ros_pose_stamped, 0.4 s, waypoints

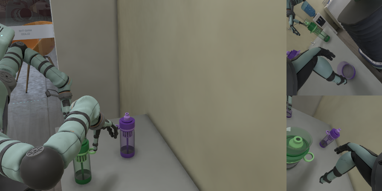R 449 -148 1006, 0 0 -100, 78 63 0, 81, tips 13 -10 103, 18 89 104, 4 90 105. L 338 247 879, 0 0 -100, -9 100 0, 70, tips 12 2 104, 18 -81 105, 3 -80 105. Base. Camera 302 -1028 1606, 28 86 -43, 95 -31 1
right_pose: {position: {x: 0.4485, y: -0.1483, z: 1.0062}, orientation: {x: -0.430, y: -0.903, z: -0.002, w: 0.000}}
right_gripper: {position: 0.0806}
right_thumb: {thumb_x: 0.0130, thumb_y: -0.0100, thumb_z: 0.1028}
right_index: {index_x: 0.0176, index_y: 0.0894, index_z: 0.1041}
right_middle: {middle_x: 0.0037, middle_y: 0.0895, middle_z: 0.1050}
left_pose: {position: {x: 0.3378, y: 0.2468, z: 0.8794}, orientation: {x: -0.043, y: 0.999, z: -0.002, w: 0.000}}
left_gripper: {position: 0.0702}
left_thumb: {thumb_x: 0.0124, thumb_y: 0.0024, thumb_z: 0.1041}
left_index: {index_x: 0.0180, index_y: -0.0805, index_z: 0.1053}
left_middle: {middle_x: 0.0029, middle_y: -0.0802, middle_z: 0.1050}
base: {forward: 0.0000, left: 0.0000, turn_left: 0.000}

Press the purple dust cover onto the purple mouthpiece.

right_pose: {position: {x: 0.4486, y: -0.1484, z: 1.0061}, orientation: {x: -0.430, y: -0.903, z: -0.002, w: 0.000}}
right_thumb: {thumb_x: 0.0129, thumb_y: -0.0108, thumb_z: 0.1027}
right_index: {index_x: 0.0176, index_y: 0.0895, index_z: 0.1042}
right_middle: {middle_x: 0.0038, middle_y: 0.0893, middle_z: 0.1048}
left_pose: {position: {x: 0.3381, y: 0.2464, z: 0.8720}, orientation: {x: -0.043, y: 0.999, z: -0.002, w: 0.000}}
left_thumb: {thumb_x: 0.0130, thumb_y: 0.0017, thumb_z: 0.1040}
left_index: {index_x: 0.0179, index_y: -0.0812, index_z: 0.1052}
left_middle: {middle_x: 0.0029, middle_y: -0.0804, middle_z: 0.1050}
base: {forward: 0.0002, left: 0.0000, turn_left: 0.000}
